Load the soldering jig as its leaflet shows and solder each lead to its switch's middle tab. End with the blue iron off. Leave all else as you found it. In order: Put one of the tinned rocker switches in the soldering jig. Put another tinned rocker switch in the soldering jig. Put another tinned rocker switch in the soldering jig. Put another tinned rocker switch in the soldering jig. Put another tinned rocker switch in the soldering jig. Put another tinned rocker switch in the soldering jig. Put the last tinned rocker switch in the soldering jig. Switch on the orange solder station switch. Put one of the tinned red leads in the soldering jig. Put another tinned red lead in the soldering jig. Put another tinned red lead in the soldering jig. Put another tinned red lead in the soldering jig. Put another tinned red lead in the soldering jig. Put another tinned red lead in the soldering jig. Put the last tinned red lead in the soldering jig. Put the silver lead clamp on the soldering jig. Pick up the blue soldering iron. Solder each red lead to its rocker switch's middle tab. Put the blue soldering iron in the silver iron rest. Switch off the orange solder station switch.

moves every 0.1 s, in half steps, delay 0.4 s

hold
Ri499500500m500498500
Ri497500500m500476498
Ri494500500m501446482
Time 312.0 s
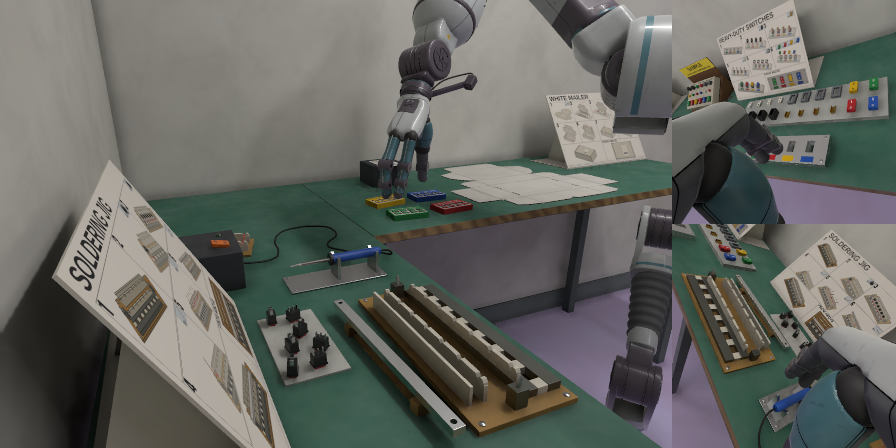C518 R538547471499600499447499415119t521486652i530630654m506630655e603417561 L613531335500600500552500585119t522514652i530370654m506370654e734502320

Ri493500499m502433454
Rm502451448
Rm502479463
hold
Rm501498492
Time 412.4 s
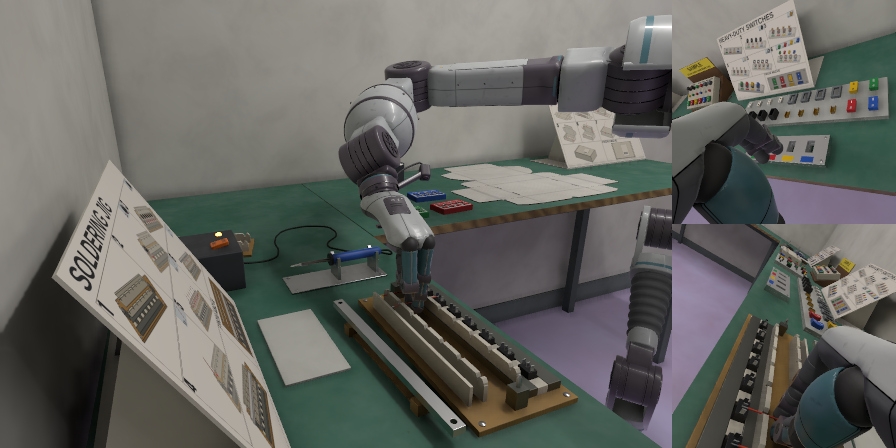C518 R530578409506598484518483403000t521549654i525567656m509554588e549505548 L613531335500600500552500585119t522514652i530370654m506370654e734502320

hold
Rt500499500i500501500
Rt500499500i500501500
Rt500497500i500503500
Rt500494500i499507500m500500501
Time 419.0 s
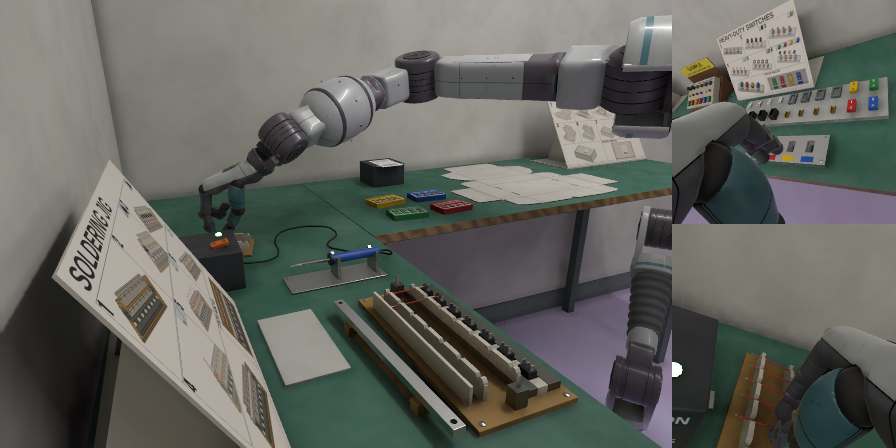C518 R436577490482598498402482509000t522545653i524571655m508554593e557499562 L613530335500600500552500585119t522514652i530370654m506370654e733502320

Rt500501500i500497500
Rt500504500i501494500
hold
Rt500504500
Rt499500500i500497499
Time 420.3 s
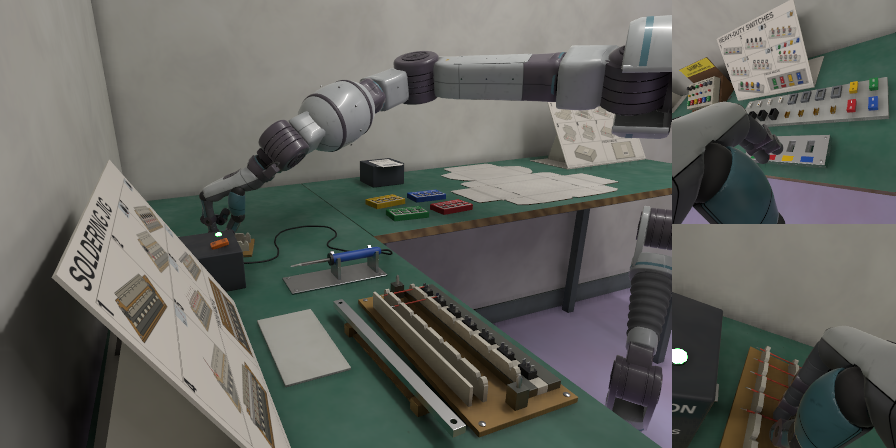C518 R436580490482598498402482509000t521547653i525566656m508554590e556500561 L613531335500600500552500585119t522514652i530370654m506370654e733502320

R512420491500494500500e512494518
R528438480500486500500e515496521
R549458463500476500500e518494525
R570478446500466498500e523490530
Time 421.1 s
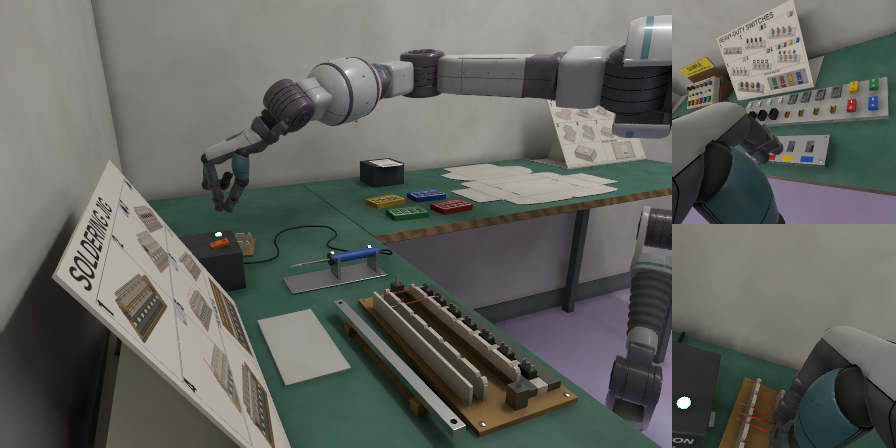C518 R442558485482598497402482499000t521545653i525563654m508554588e560497567 L613531335500600500552500585119t522514652i530370654m506370654e733502320

R584492435498458498500
R586492435498458498500e508498509
R586494435500458498500e506502507
R584494433500458498500e500498500
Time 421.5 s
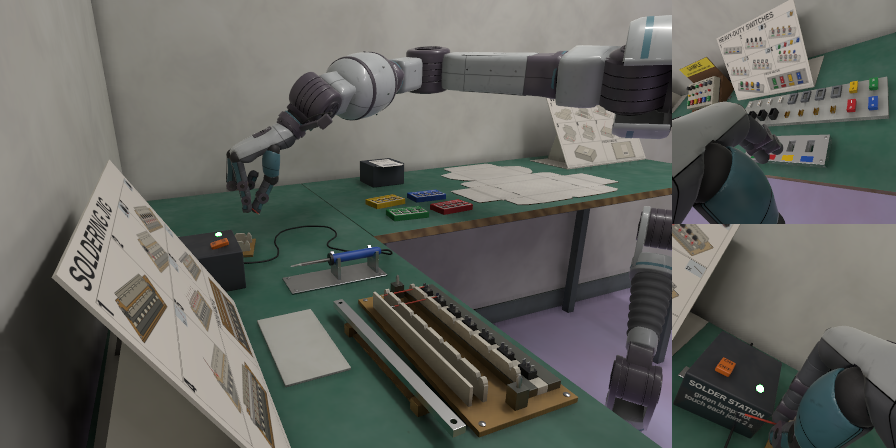C518 R459556471484598492406482470000t521545653i525563654m508554588e565495573 L613531335500600500552500585119t522514652i530370654m506370654e734502320

R583496431500456498500e495502495
R581500430498456498500
R578504426497456497500
R576508425499456496500
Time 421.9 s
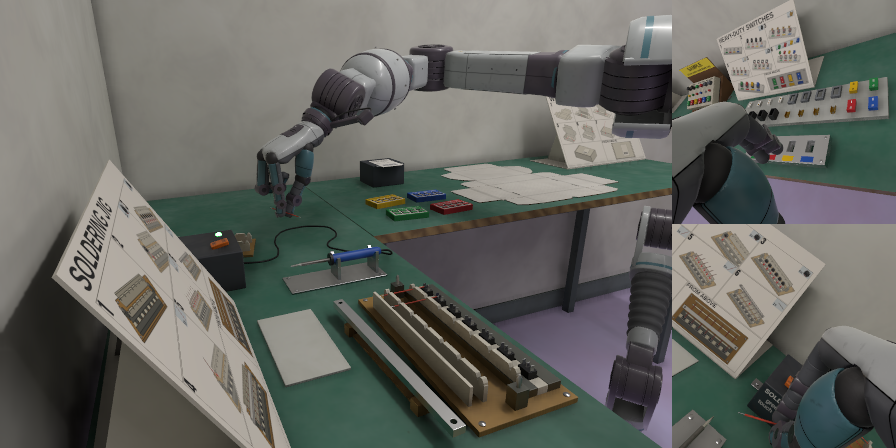C518 R477554457487598488420482443000t521545653i525563654m508554588e567494575 L613530335500600500552500585119t522514652i530370654m506370654e733502320

R576510423500454498500
R575510421500454498500
R575510421500456498500
R575510421500456498500
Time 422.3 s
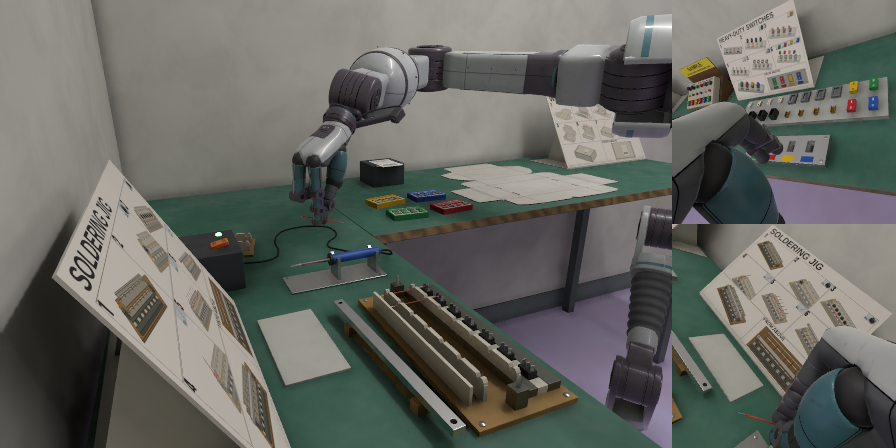C518 R495554442491598485441482421000t521545653i525563654m508554588e565494573 L613531335500600500552500585119t522514652i530370654m506370654e734502320

R573510421500454498500
R574510423500456498500
R568510426500458498500
R562510434500462498500
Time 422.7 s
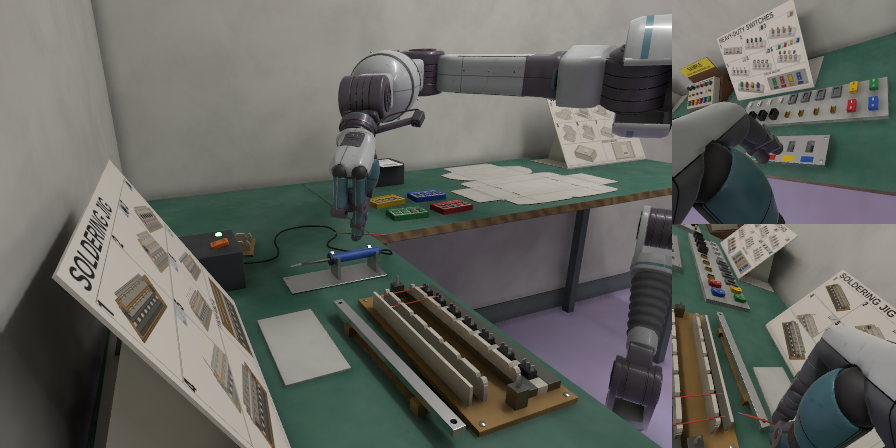C518 R511556425497599483470483406000t521545653i525563654m508554588e559497565 L613531335500600500552500585119t522514652i530370654m506370654e734502320

R547520451500472498500
R530532469500482498500
R515546485
R505556495498498500500
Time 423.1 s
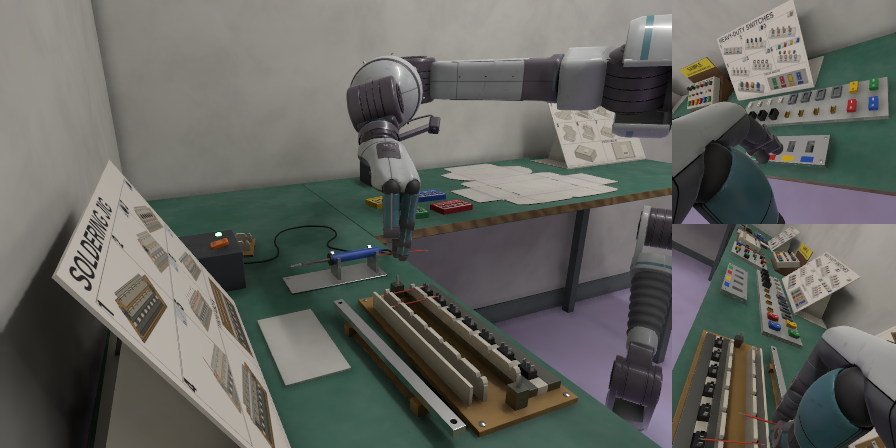C518 R526558409503599483502483401000t521545653i525563654m508554588e551502552 L613531335500600500552500585119t522514652i530370654m506370654e733502320

R502552500
R500540500500500500500
R500520500
R500508500
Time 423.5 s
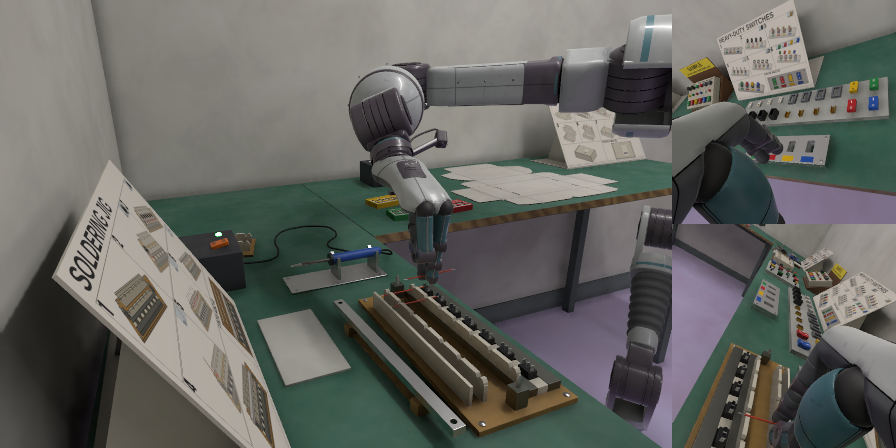C518 R534564401506599484516483403000t521545653i525563654m508554588e547505544 L613531335500600500552500585119t522514652i530370654m506370654e734502320

hold
hold
R499504496500502500500
R501510494500504498500
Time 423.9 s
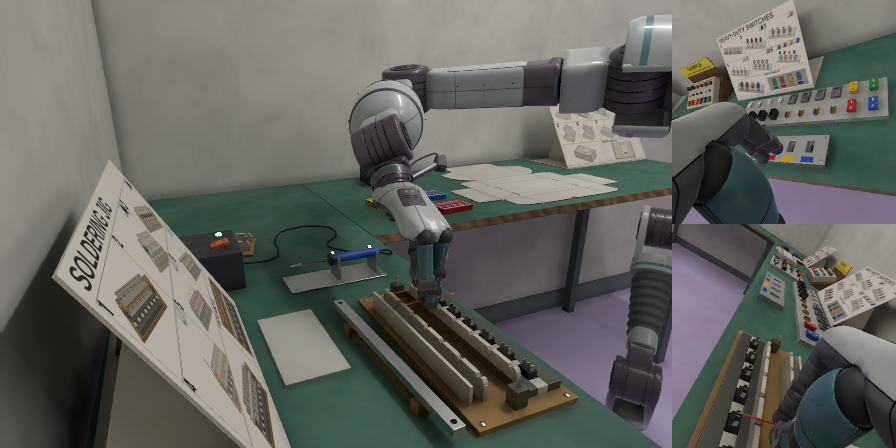C518 R534573401506598484516483403000t521545653i525563654m508554588e546507543 L613531335500600500552500585119t522514652i530370654m506370654e734502320

R501514496
R500514500500500500500
R498512500
R500510500
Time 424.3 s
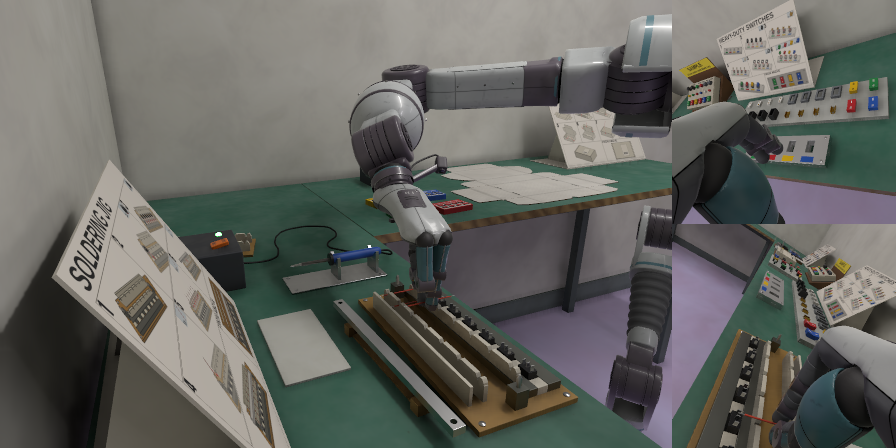C518 R534573400506598484515483403000t521545653i525563654m508554588e546507543 L613530335500600500552500585119t522514652i530370654m506370654e734502320

R500508498
R500508498
hold
R500502500
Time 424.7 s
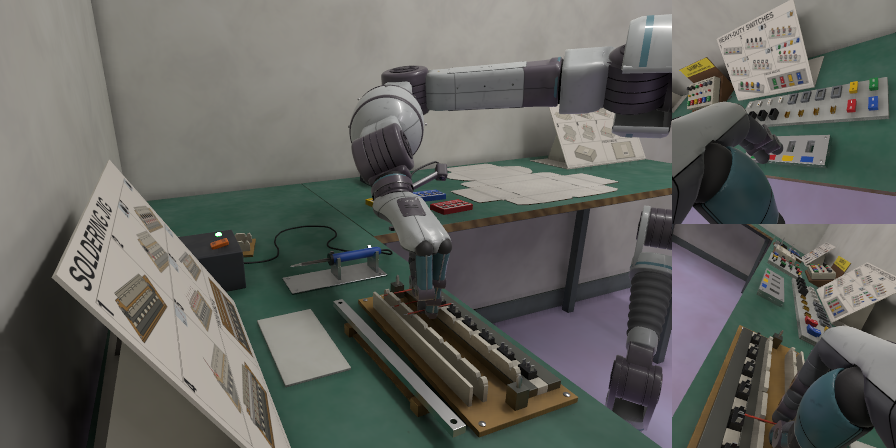C518 R534576400506598483515483403000t521545653i525563654m508554588e546508542 L613531335500600500552500585119t522514652i530370654m506370654e734502320

hold
hold
Rt501502500
Rt500499500
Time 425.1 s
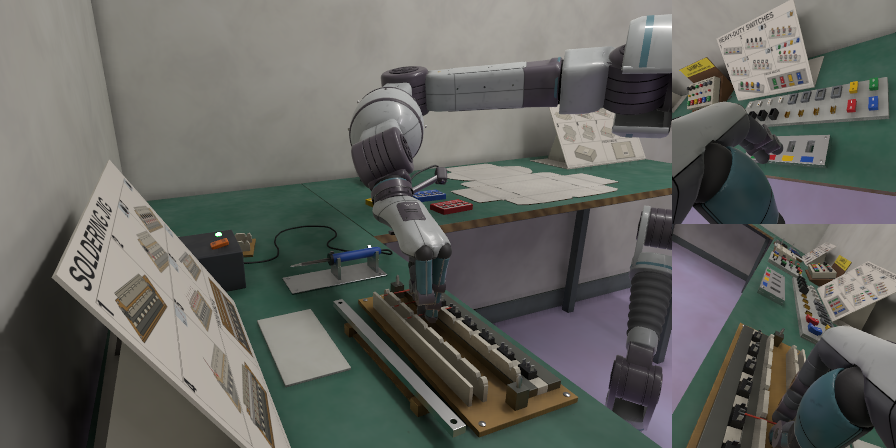C518 R534577400506598483515483403000t521545653i525563654m508554588e546508542 L613531335500600500552500585119t522514652i530370654m506370654e734502320

hold
Ri500502501
Rt500499500
Ri499503501
Rt500495499i499507501
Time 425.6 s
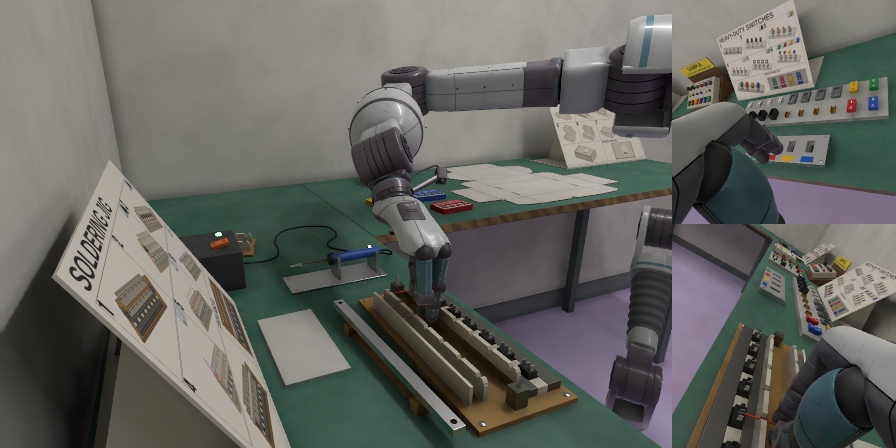C518 R534577400506598483515483403000t521544654i525562654m508554588e546508542 L613531335500600500552500585119t522514652i530370654m506370654e734502320

Rt500494499i498513500m500500502
Rt500496500i498515501m500500504
Ri499510500
Rt501502500i500502499
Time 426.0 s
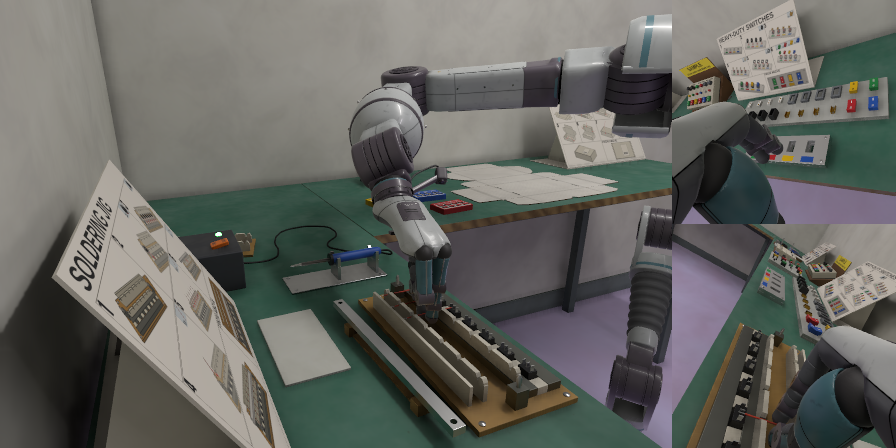C518 R534577400506598483515483403000t521542654i525564655m508554588e546508542 L613531335500600500552500585119t522514652i530370654m506370654e734502320

Rm500500501
R500492500t500503500i500498499m500500501
R500476500t500503500
R500452500
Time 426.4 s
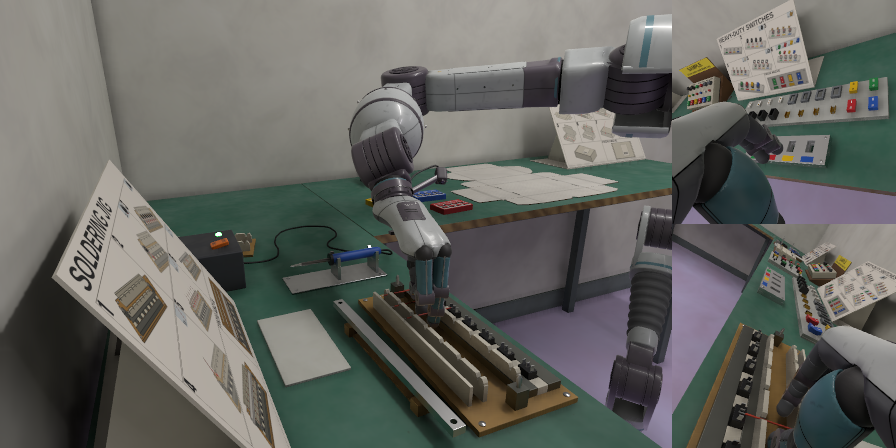C518 R534577400506598483515483403008t521537653i523577656m508554591e546508542 L613531335500600500552500585119t522514652i530370654m506370654e734502320

R500428500t500501500
R488424511500506500500
R469436529500516500500
R451456547500528500500
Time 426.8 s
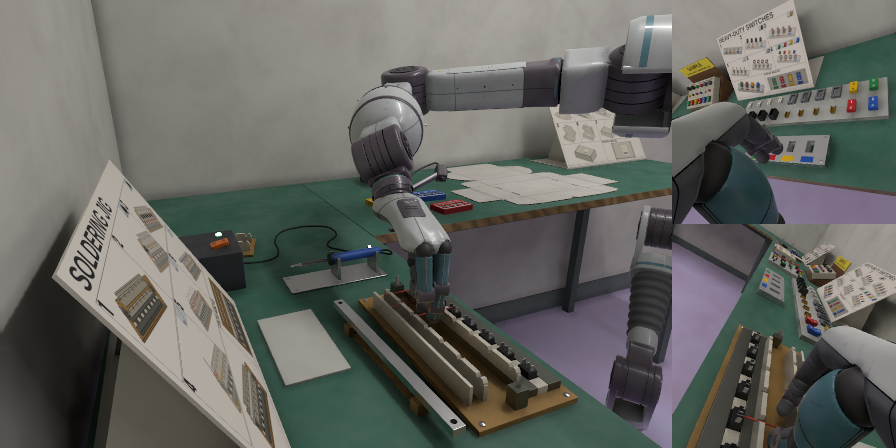C518 R534575400506598484515483403004t521540653i524575655m508554593e546508542 L613531335500600500552500585119t522514652i530370654m506370654e734502320

R436472563500536500500
R428484573500540500500e534480562 Le500502500
R424490575500540500500e533486558
R424492574500542500500
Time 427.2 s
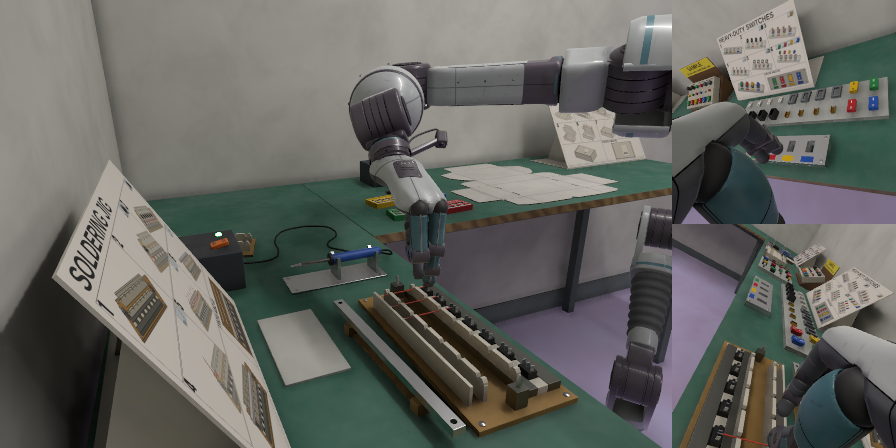C518 R531561402505598483510483402003t522541653i524575655m508554593e548504546 L613531335500600500552500585119t522514652i530370654m506370654e734502320

R424492574500542500500
R426494573500542502500
R426492573500542502500
R425494571500542502500e526492533
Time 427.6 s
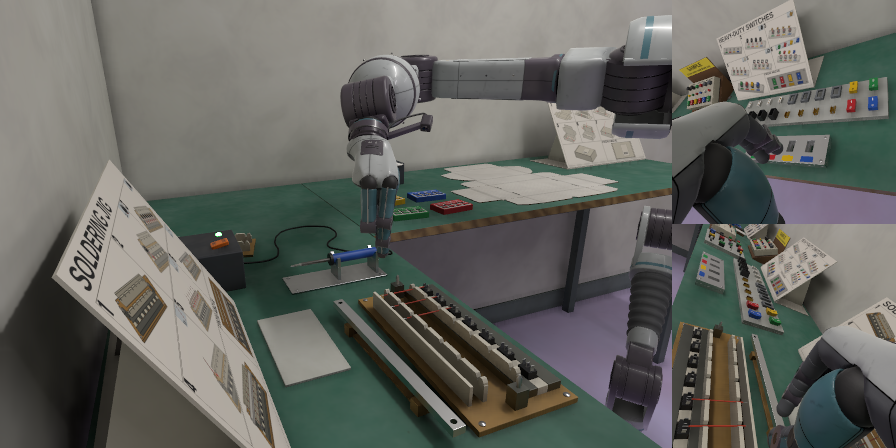C518 R516556417501598482482483403003t522541653i524575655m508554593e555500559 L613531335500600500552500585119t522514652i530370654m506370654e734502320

R423492570500540502500
R422496568502540500500
R420500566502540500500
R418504565500540502500
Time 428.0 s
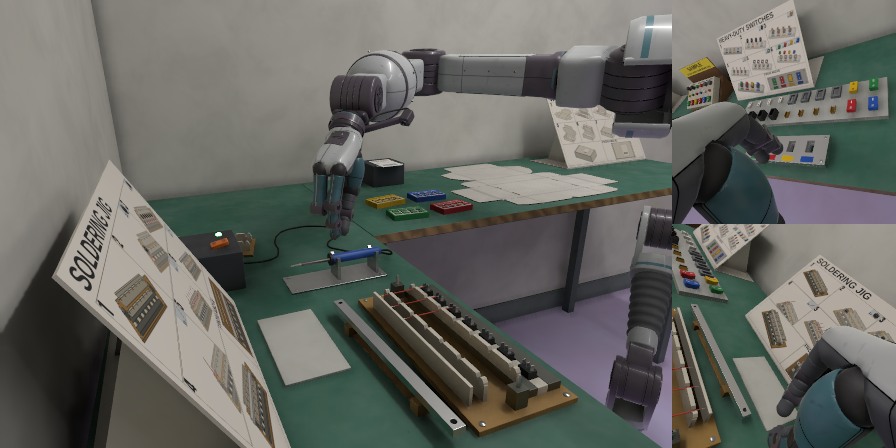C518 R500555433495598483453483413003t522541653i524575655m508554593e561496568 L613531335500600500552500585119t522514652i530370654m506370654e734502320

R415506563500540502500
R417508561502540502500e495508495
R417510561502540502500
R414508559502538502500
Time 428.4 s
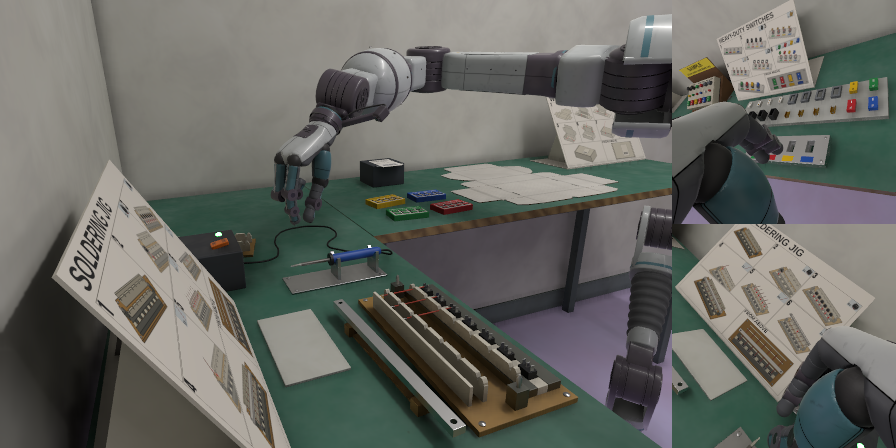C518 R483554448491598485429483431003t522541653i524575655m508554593e565494572 L613530335500600500552500585119t522514652i530370654m506370654e734502320

R415510561502538502500
R414508559502540502500
R414508559500540502500
R414510559500538502500
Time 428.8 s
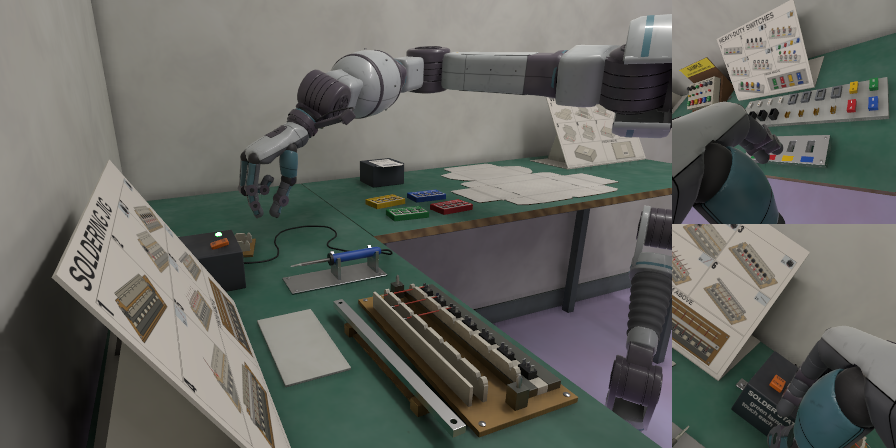C518 R463555464487598489411483458003t521541653i524575655m508554593e564495571 L613530335500600500552500585119t522514652i530370654m506370654e734502320

R418510556502538502500
R428516548502532502500
R444526536502526502500
R462542524502518502500
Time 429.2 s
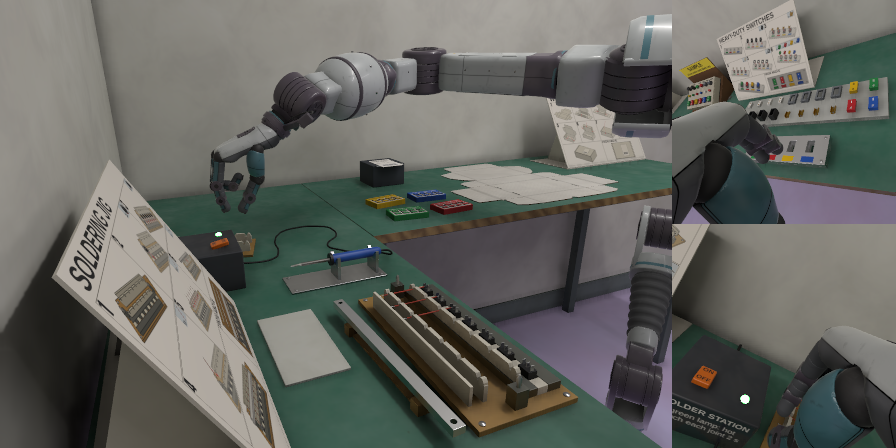C518 R447556476485599492403484482003t521541653i524575655m508554593e561496568 L613530335500600500552500585119t522514652i530370654m506370654e734502320

R480560510502508502500
R493562504
R500552500
R500532500500502502500
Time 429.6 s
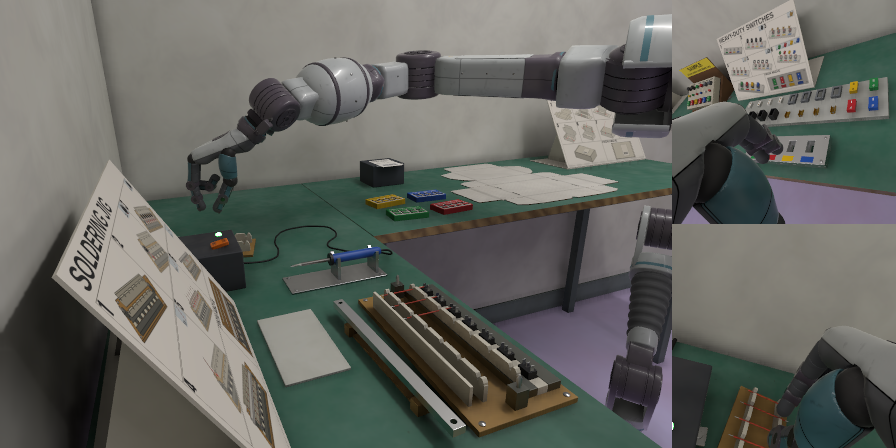C518 R432560487484599496401484505003t521541653i524575655m508554593e556498561 L613531335500600500552500585119t522514652i530370654m506370654e734502320

hold
hold
hold
Rt500503500i500498500
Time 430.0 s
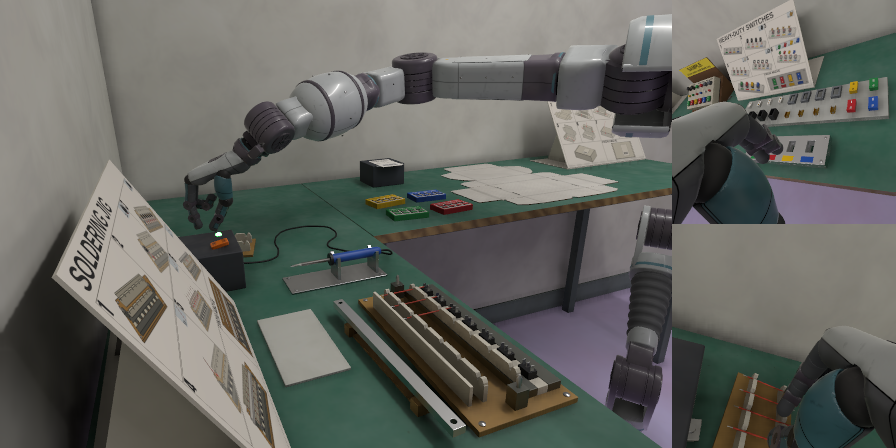C518 R429572489483599498402483509003t521541653i524575655m508554593e554500558 L613531335500600500552500585119t522514652i530370654m506370654e734502320

Rt500504500i501496500
Rt500501500i500498500
Rt500502500i500499500m500500499
Rt500501500m500500501
Ri500499500m500500499
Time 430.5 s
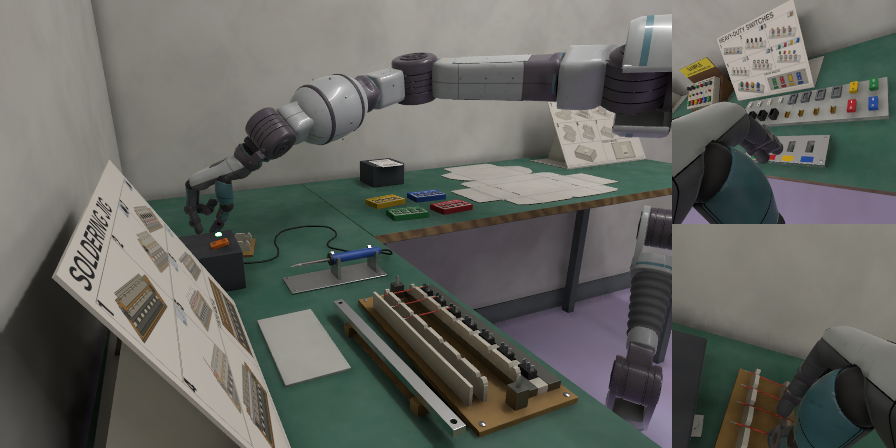C518 R429573489482598498402483510002t522542653i524575655m508554593e554500558 L613530335500600500552500585119t522514652i530370654m506370654e734502320

Rt500501500i500498500m500500498
Ri500500501m500500501
R502508500t500502500i500499500m500500501
R504520499t499500500
R503530497
R502530500t500499500
R500522500
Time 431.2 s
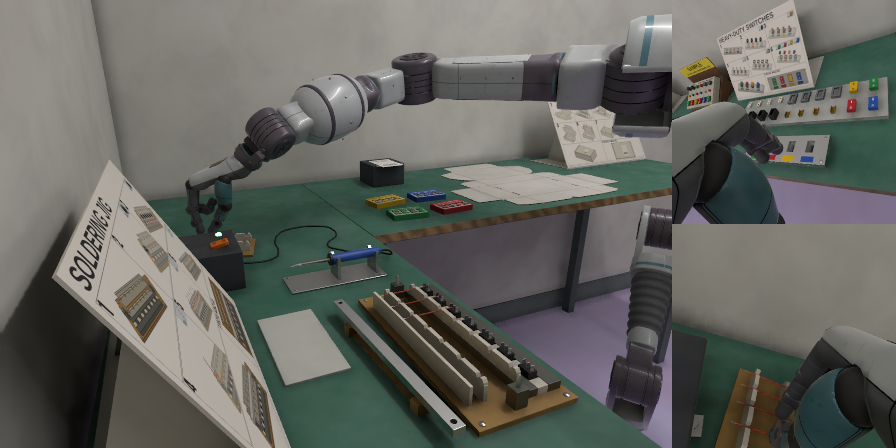C518 R429573489482598498402483510000t522545653i524572655m508554592e554500558 L613531335500600500552500585119t522514652i530370654m506370654e734502320

R500510500
hold
hold
hold
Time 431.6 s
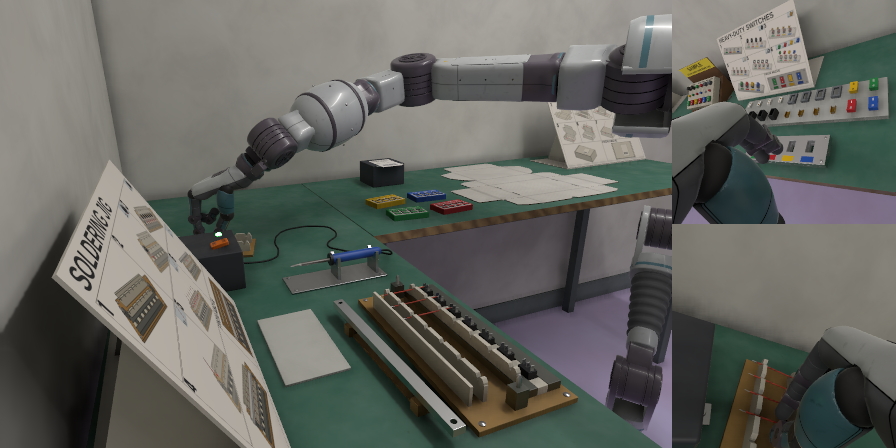C518 R430579489482598498402483509000t521545653i524570655m508554593e553501557 L613531335500600500552500585119t522514652i530370654m506370654e734502320

Rt500503500i500497500
Rt500504500i501496500
Rt500504500i501496500
Rt500504500i501496500
Rt500501499i500498499m500500499
Rm500500497
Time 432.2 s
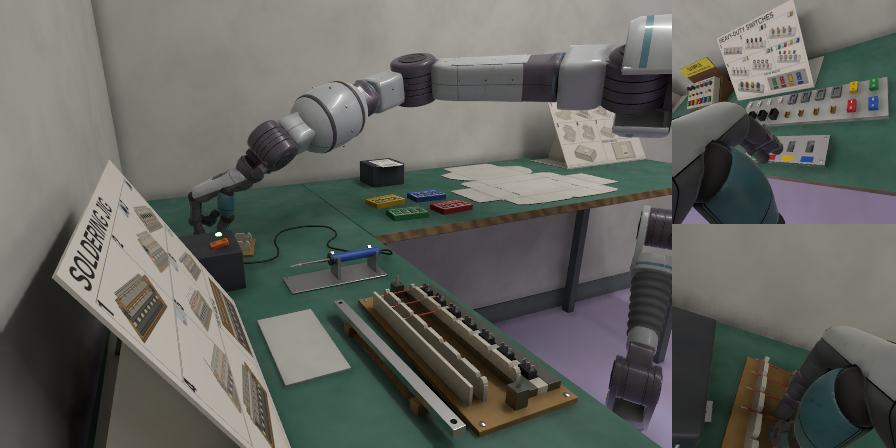C518 R430580489482598498402483509000t522546653i524570655m508554593e553501557 L613531335500600500552500585119t522514652i530370654m506370654e734502320

Rm500500496
hold
Ri500499500m500500498
hold
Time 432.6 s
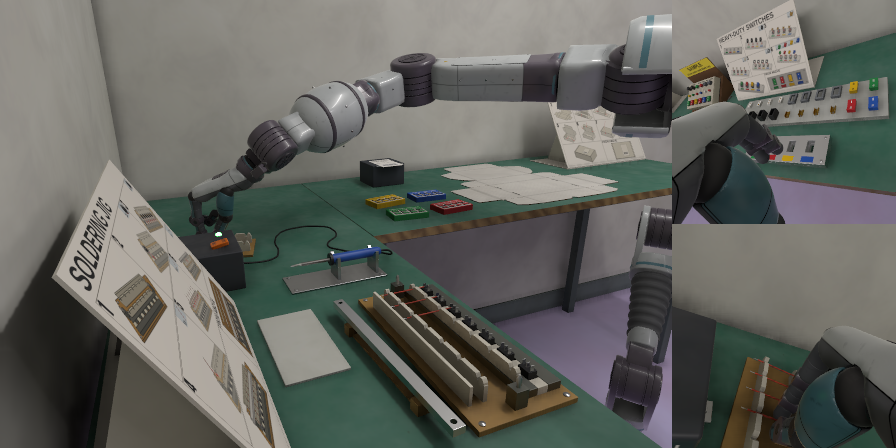C518 R430580489482598498402483510000t521548654i525567655m508554593e553501557 L613531335500600500552500585119t522514652i530370654m506370654e734502320

R500490500
R500474500
R500450500e504498511
R500424502e507496515
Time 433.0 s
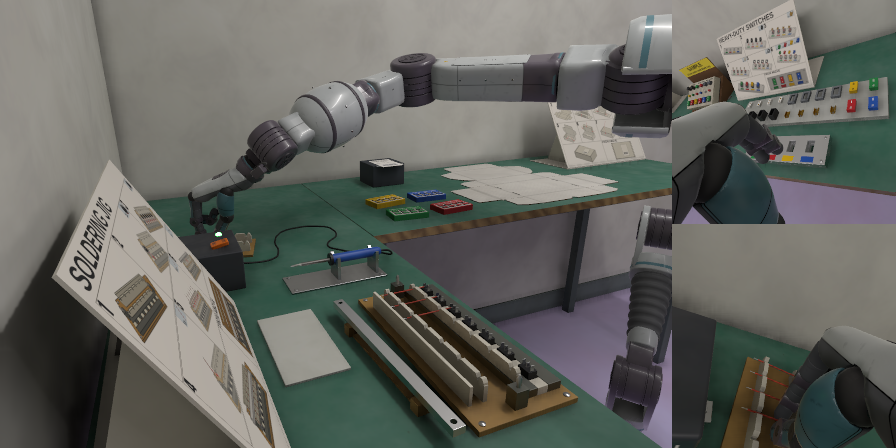C518 R430580489482598498402483510000t521548653i525568655m508554589e553501557 L613531335500600500552500585119t522514652i530370654m506370654e734502320

R507418496500496500500e510494516
R519428486500492500500
R538452469500484500500
R561468452500472500500
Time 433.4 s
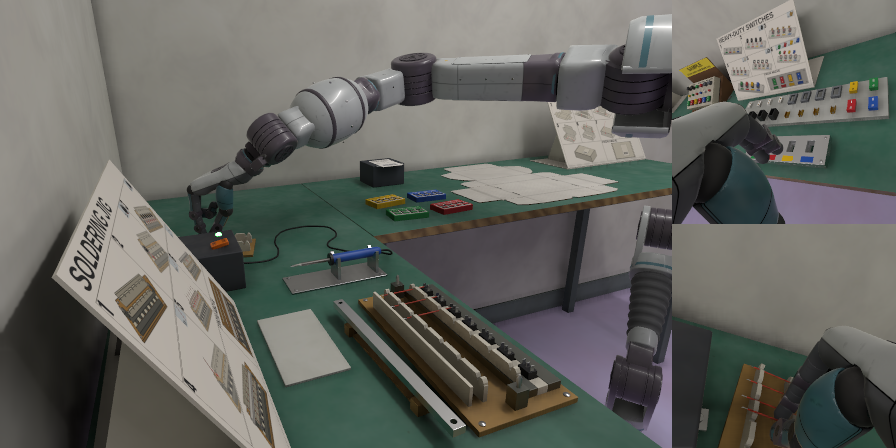C518 R430574489482598498402483509000t521548653i525568655m508554588e554500558 L613531335500600500552500585119t522514652i530370654m506370654e734502320

R579484440500464498500
R585490437500462498500e523494532
R586492435500462498500
R586494435500462498500
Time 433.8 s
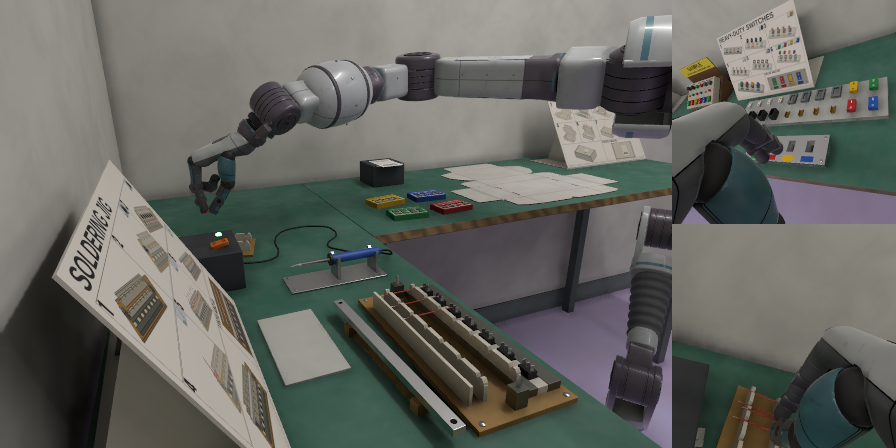C518 R434559485482598497402482503000t521548653i525568655m508554588e557499562 L613531335500600500552500585119t522514652i530370654m506370654e733502320

R586496435500460498500
R584494435500460498500
R584494433500462498500
R586496433498462498500e503504503
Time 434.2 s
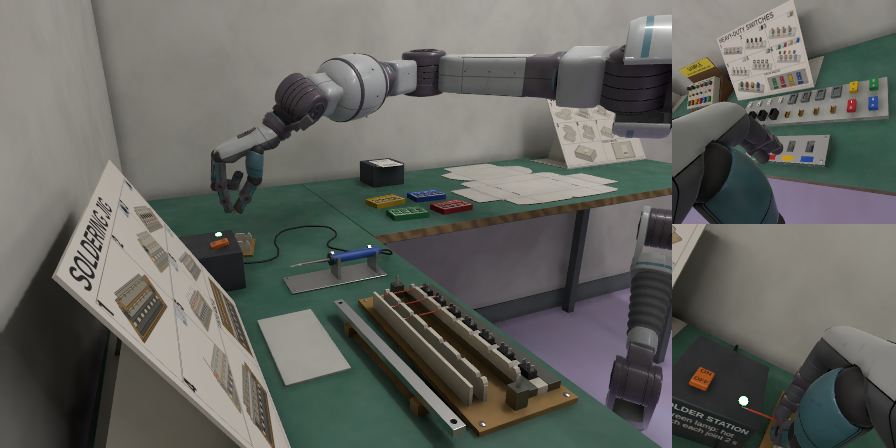C518 R451556472483598493404482477000t521548653i525568655m508554588e562497568 L613530335500600500552500585119t522514652i530370654m506370654e734502320

R586496433498460498500
R584496433500460498500
R582498431500460498500
R581502428500460498500
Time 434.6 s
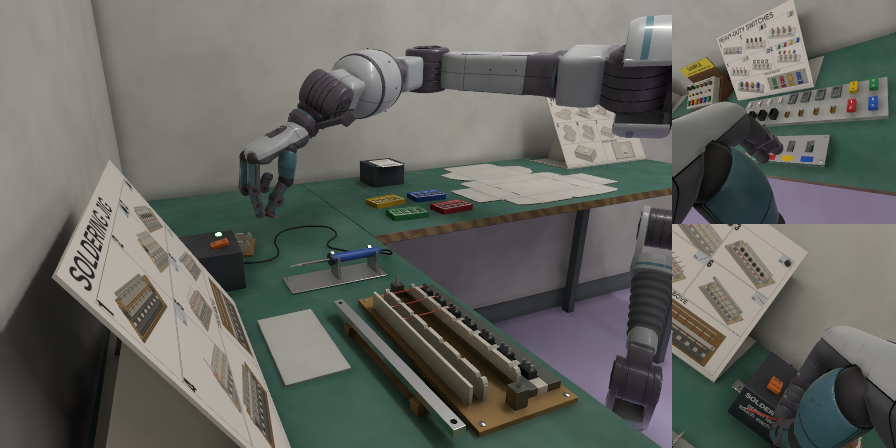C518 R469555458486598489415482451000t521548653i525568655m508554588e564494571 L613530335500600500552500585119t522514652i530370654m506370654e733502320

R578506424499460496500t501501500
R577508422499458496500
R576510423500458498500
R576510423500458498500
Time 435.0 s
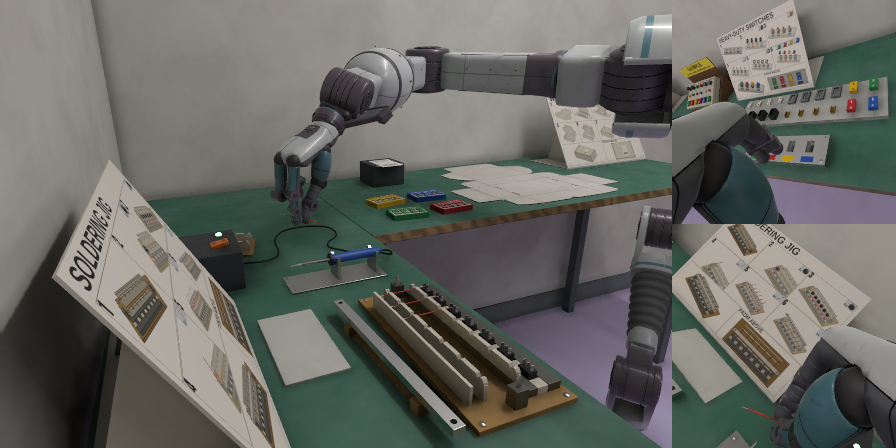C518 R487554443489598486432482429000t521548653i525568655m508554588e564495571 L613530335500600500552500585119t522514652i530370654m506370654e734502320

R576508423500458498500t500502500
R576510423500460498500
R576510423500460498500i500498499
R576510423500460498500
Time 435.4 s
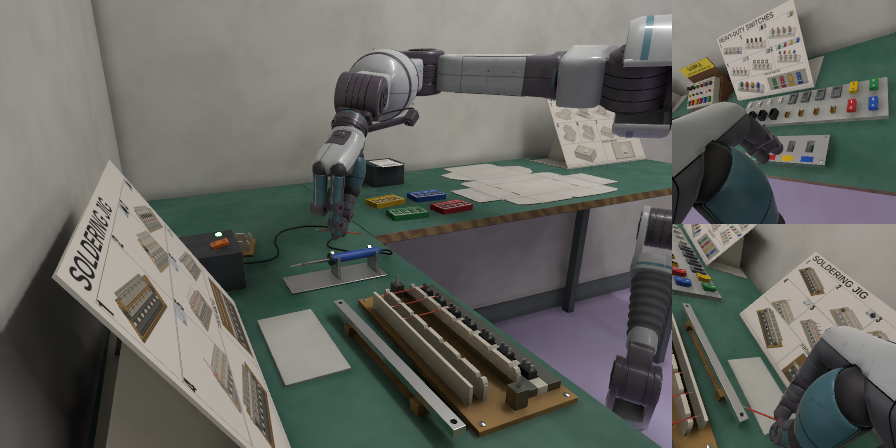C518 R504555427495599484456483412000t522548653i525568655m508554588e559497565 L613531335500600500552500585119t522514652i530370654m506370654e734502320

R572508425498460498500
R567508431500462498500
R555512443500470500500e473516442
R540524459500480500500
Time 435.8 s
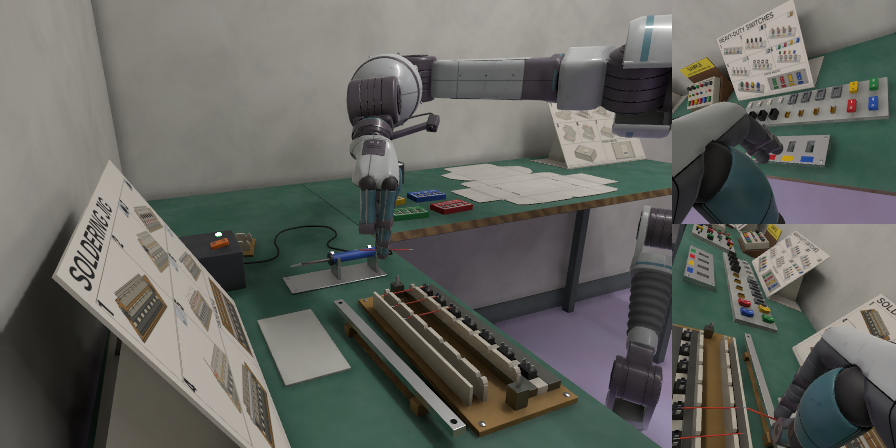C518 R522557408501599483488483402000t522548653i525567655m508554588e550502551 L613530335500600500552500585119t522514652i530370654m506370654e733502320

R524536477498488500500
R510554492500494498500
R502556500500498498500
R500548500
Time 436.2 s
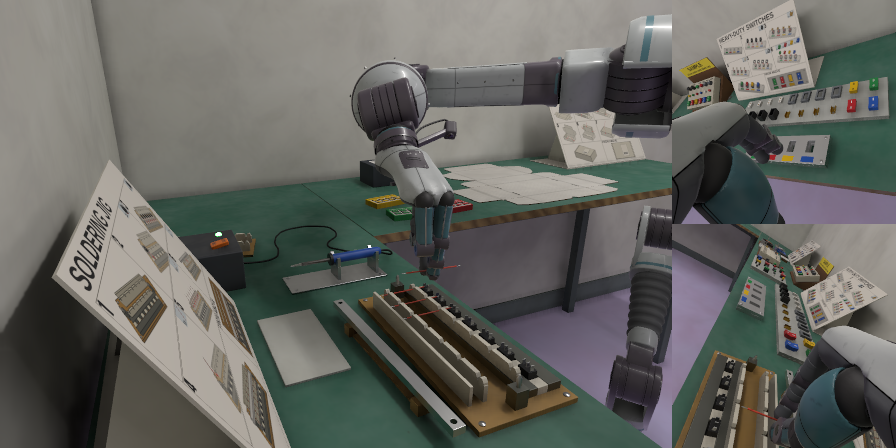C518 R534559395505599484511483402000t522548653i525567655m508554588e545506540 L613531335500600500552500585119t522514652i530370654m506370654e734502320

R500530500
R500512500
R500502500
hold
